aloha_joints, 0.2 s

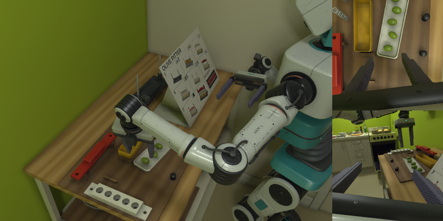R joints 6 1 -29 122 74 -79 143, 275 145 156, -16 97 -16, 97 13 -21, 128. L joints 128 101 -117 87 -82 95 -70, 342 574 113, 14 -23 -96, -86 -51 0, 70. Torso joints 378. Base. Camera -219 998 885, 55 -53 -64, -68 -73 2
[2.241, 1.763, -2.041, 1.519, -1.438, 1.663, -1.222, 0.55, 0.106, 0.016, -0.502, 2.123, 1.291, -1.371, 2.488, 1.00, 0.378, 0.000, 0.000, 0.000]

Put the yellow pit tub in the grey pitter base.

[2.240, 1.761, -2.041, 1.520, -1.438, 1.663, -1.220, 0.55, 0.106, 0.017, -0.502, 2.124, 1.292, -1.371, 2.487, 1.00, 0.378, 0.021, -0.001, -0.091]
